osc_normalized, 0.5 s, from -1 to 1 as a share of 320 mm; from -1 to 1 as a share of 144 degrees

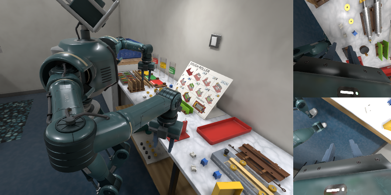R 400 -257 152, -1 1 -100, 95 -30 -1, 47. L 271 350 177, 1 1 -100, 99 -12 1, 36. Base. Camera 363 -700 597, -7 88 -48, 99 10 4

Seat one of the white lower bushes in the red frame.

[0.362, 0.251, -0.041, -0.003, -0.006, 0.257, 0.40, 0.000, 0.000, 0.000, 0.000, 0.000, 0.000, 0.34, 0.000, 0.000, 0.000]
